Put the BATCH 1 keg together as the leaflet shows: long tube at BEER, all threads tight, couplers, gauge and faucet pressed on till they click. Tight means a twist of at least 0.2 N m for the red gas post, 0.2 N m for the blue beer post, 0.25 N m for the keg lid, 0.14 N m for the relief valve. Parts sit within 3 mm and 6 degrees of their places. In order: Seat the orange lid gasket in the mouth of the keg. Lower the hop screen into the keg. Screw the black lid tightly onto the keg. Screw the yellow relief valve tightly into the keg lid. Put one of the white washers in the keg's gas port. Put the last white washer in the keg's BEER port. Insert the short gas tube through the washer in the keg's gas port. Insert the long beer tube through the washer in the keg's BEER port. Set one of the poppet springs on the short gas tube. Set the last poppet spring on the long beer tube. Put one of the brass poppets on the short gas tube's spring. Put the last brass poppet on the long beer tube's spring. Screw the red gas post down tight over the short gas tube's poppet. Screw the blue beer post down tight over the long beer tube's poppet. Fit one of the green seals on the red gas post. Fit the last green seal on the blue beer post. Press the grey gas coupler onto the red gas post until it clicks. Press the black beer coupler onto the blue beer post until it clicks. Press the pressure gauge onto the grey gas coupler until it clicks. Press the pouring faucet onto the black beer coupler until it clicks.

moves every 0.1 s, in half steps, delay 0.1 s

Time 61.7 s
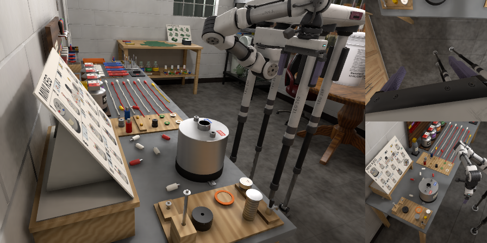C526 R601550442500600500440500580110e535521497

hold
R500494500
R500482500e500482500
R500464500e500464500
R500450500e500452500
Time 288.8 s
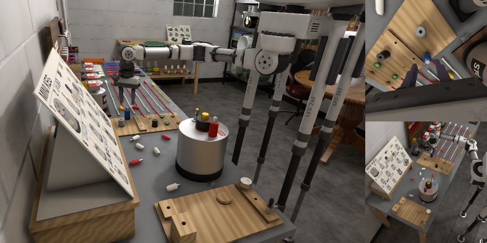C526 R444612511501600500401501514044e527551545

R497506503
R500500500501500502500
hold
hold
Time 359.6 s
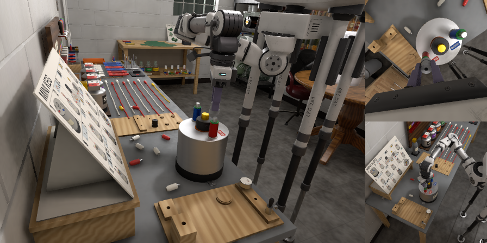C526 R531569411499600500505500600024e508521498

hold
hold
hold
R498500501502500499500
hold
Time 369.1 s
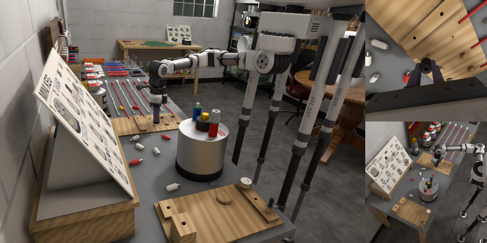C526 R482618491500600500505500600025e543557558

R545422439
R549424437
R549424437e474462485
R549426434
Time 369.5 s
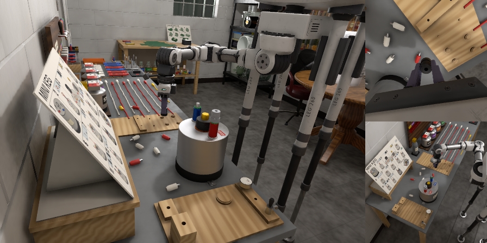C526 R490604480500600500505500600025e540552557

R549428434
R550430433
R552430431
R553432430e459446456
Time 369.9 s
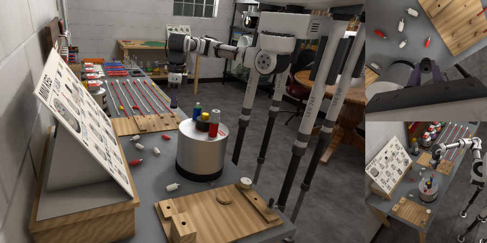C526 R502587464500600500505500600025e531543549

R553434430e466416455
R552438429e469414452
R553440427e466436442
R550450430e466452439
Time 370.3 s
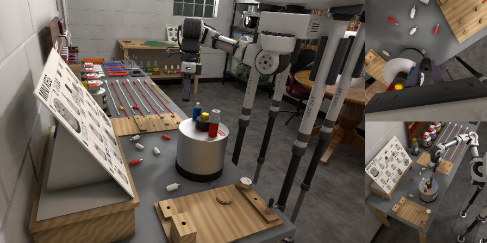C526 R512573450499600500505500600025e523527539

R549462437
R534484454
R522504473
R506510489
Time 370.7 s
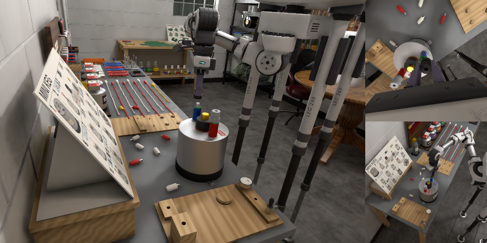C526 R520569440499600500505500600025e519522530

hold
R500500500
hold
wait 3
R497506497
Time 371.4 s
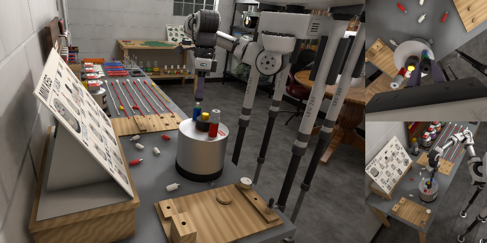C526 R520570439500600500505500600025e518523529

R498512494
R499514496
R500510497
R500508500
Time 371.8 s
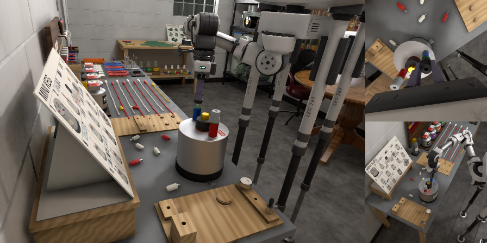C526 R520572438500600500505500600025e518523529

R500510500
R500512500
R500512500
R500510500
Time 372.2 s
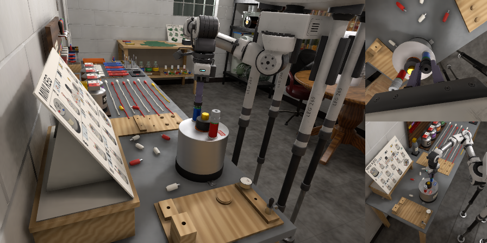C526 R520574438500600500505500600025e517525529

R500510500
hold
hold
R500512500
R500518500
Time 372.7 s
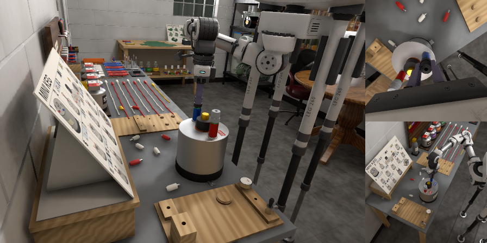C526 R520575438499600500505500600025e517525529

R500526500
R500532500
hold
hold
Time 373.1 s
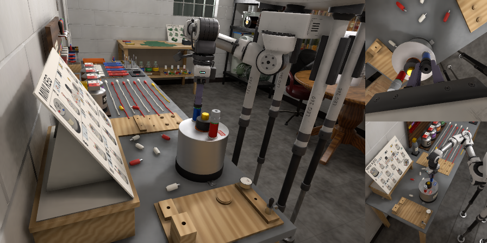C526 R520575438499600499505501600025e517526528

hold
R500522500
R501512502
R501504502
R501496502
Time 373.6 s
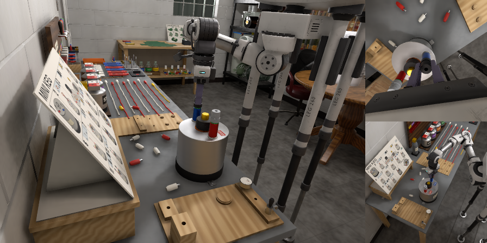C526 R520575438499600499505501600025e517526529

hold
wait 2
R500496500502500499510
hold
hold
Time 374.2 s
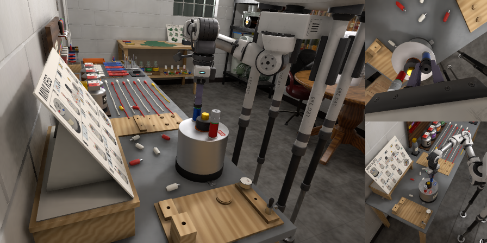C526 R520575438499600500505500600025e517526529

hold
hold
R500500500
hold
hold
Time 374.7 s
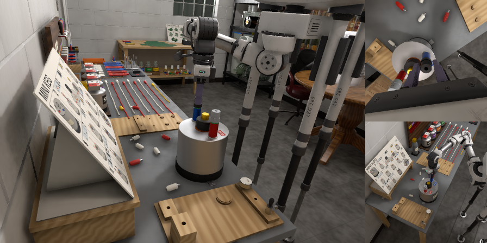C526 R520575438500600500505500600035e517526528

Re506482500
Re513460502
Re520444504
Re518450503
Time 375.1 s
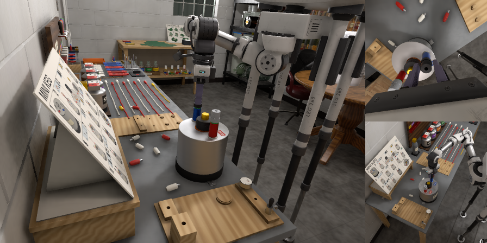C526 R520575438500600500505500600035e518522529

hold
hold
R500484500
R503464497500498500500
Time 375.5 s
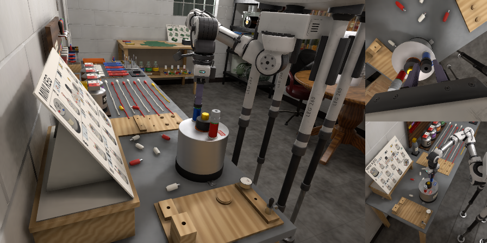C526 R520574438500600500505500600035e521515529

R515452487500492500500
R531452468500486500521e492472467
R552466444502480499500e470490438
R571484426500476500500e456508409
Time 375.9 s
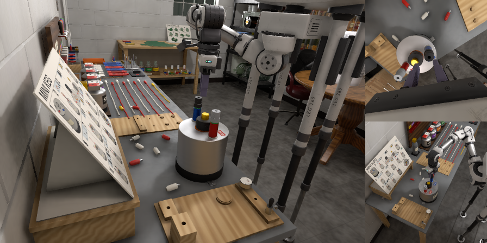C526 R526564432500600500496500600035e519511522

R580508418500476500500
R580524418500478500500
R577540420500480500500
R571554426499482498500
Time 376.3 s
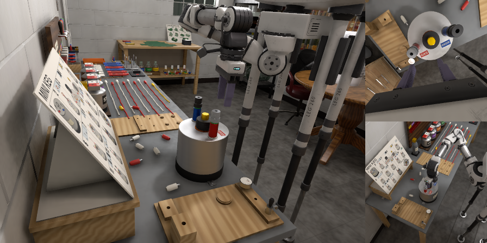C526 R540567417500600501482499598056e512512506

R564570434499484498500
R558580439499484498500e488522404
R551590448499484498500e494530410
R541598456499486498500e494540423
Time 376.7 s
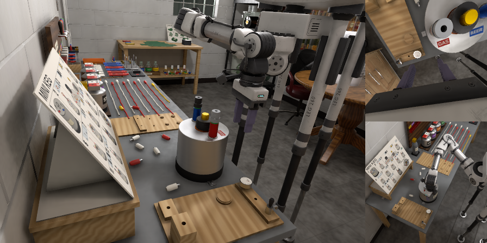C526 R553582404500600501470499595056e508515484

R534606466499488498500e493552434
R525610473497488500500e496558443
R518610481e495560457
R511604488500496500500e495556467
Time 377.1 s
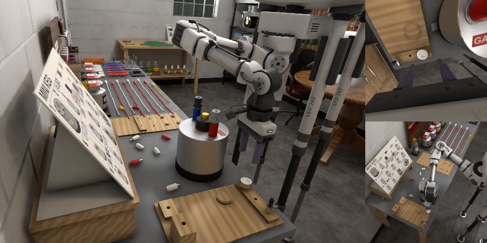C526 R560607396500600500462500592056e507528467

R505580493e497540479
R502554499
R500526500
hold
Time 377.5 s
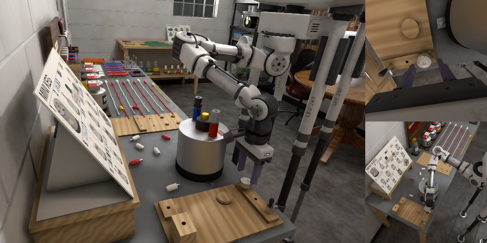C526 R561620396500600501461499592056e507535464

hold
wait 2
R498504494499498498500
R498510489499496498500
R499518490
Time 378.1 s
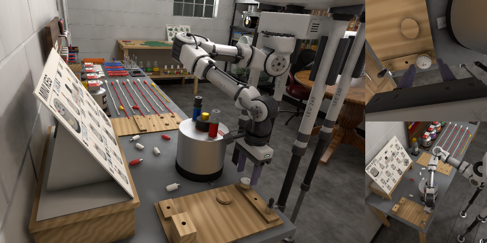C526 R560620395500600500461500592056e507535464

R502524496500498500490
R500524500
R498520501
hold
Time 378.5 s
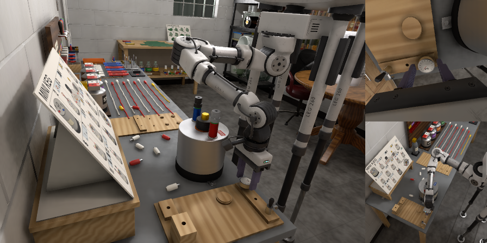C526 R560625394500600500459500591046e507539462

hold
hold
R500500500500500500483
hold
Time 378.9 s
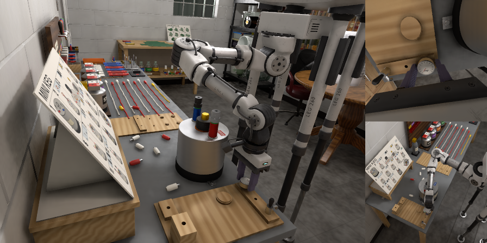C526 R560626394500600500459500591040e507539462

hold
hold
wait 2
R500482500
R500460500e501472504
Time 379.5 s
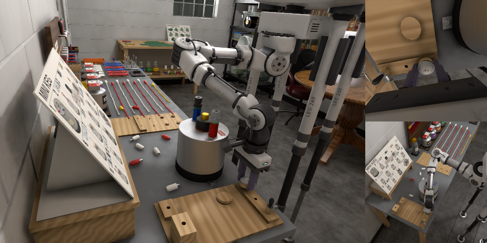C526 R560626394500600500459500591038e507539462

R498430501e502454511
R496408501e501444520
R491392505
R488384508
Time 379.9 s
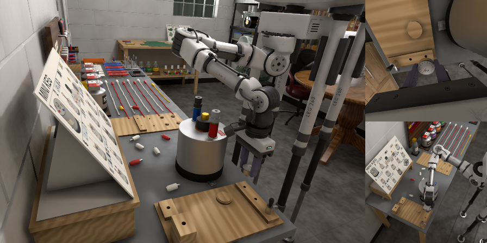C526 R560610394501600500459501591038e507531465

R481386511501502502500
R475386514e508442540
R466390519e508446552
R457394524500500500500e509454559
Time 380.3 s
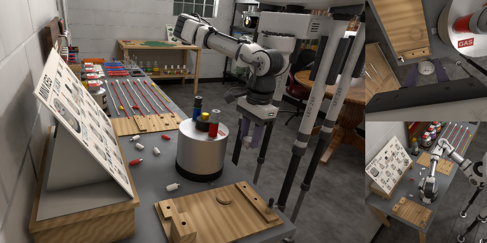C526 R554583398500600500460500592038e509517476

R447402530
R438412535
R426430543501502502500
R422450544
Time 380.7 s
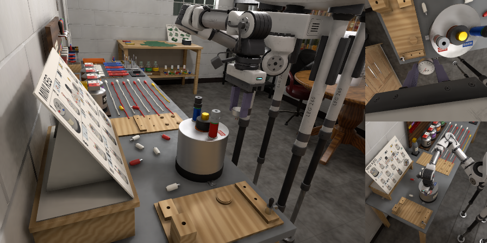C526 R542565405500600500460500592038e510512490

R436482537e504502557
R459506523
R481512511
hold
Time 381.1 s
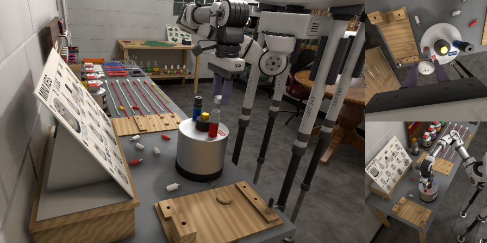C526 R533563411500600500461500592038e510513498

hold
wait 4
R496504498
R493510498
R493512498
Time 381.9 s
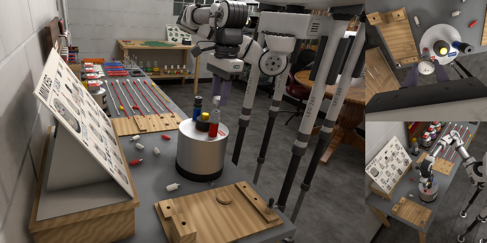C526 R532564411500600500461500592038e510513498

R499508498
R500508500
R500510500
R500512500
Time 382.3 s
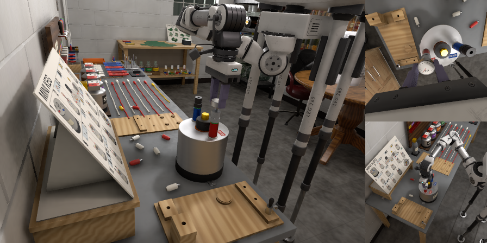C526 R532566410500600500461500592038e510514498

R500512500
R500508500499498498500
hold
R500504500500500500500
